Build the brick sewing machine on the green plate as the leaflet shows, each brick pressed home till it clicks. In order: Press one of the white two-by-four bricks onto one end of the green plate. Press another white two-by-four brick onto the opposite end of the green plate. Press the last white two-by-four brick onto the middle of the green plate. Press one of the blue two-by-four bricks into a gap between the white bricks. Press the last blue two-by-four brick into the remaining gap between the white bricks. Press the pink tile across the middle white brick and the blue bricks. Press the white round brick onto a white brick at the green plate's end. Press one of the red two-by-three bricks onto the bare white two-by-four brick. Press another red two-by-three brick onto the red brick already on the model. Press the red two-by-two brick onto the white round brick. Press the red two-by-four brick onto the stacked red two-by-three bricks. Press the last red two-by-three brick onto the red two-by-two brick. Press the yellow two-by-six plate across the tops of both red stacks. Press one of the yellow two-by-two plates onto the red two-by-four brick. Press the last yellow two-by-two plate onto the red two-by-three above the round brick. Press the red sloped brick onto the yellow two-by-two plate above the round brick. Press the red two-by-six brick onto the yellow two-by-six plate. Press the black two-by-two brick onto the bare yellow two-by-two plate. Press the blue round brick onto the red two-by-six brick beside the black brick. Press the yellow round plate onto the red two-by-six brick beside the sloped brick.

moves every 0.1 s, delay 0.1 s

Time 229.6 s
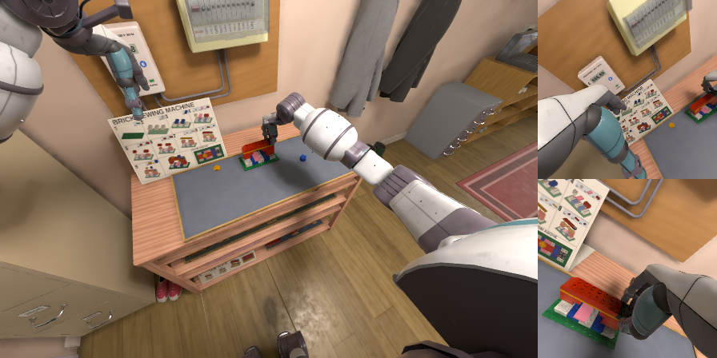C551 R502655433497600498461500592030t521532653i534582655m509583654e592615327 L418567364500600499532499405119t522514652i530370654m506370654e355570270

R504476500500499500500t500495500i500506500m500506500
R520479497500495500500t500494500i500508500m500508500
R538491493500491499500m500505500
R549506492500488499500e543488485
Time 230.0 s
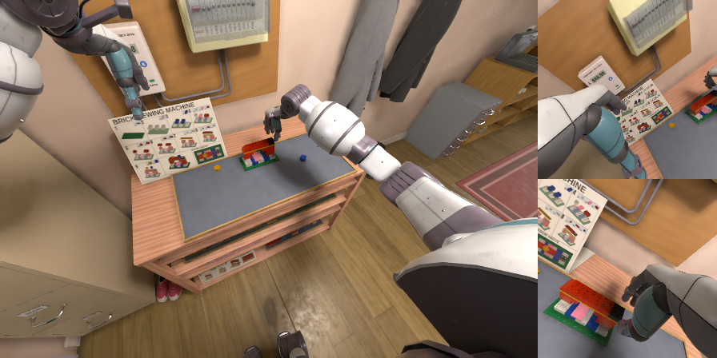C552 R512647431498600499453500588043t521527653i534589655m509589654e600611326 L418567364500600499532499405119t522514652i530370654m506370654e356570270

R552517492500486500500
R551524492500486500500m500500501
R549527492500486499500
R546531492500486499500
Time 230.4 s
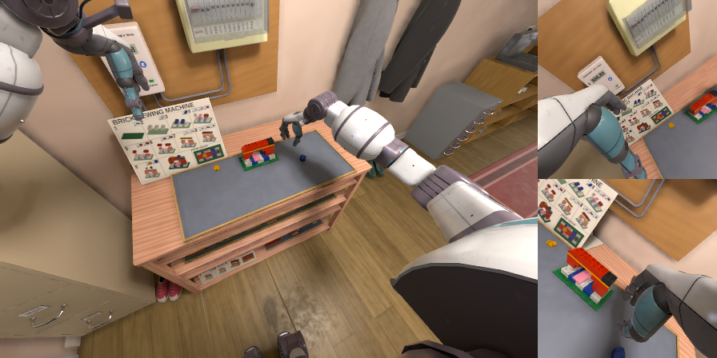C552 R533657428499600500436500576043t521526653i534590655m509590655e617607318 L418567364500600499532499405119t522514652i530370654m506370654e355570270

R541534493500486500500
R528534495500490500500
R515529498500494500500
R504517500
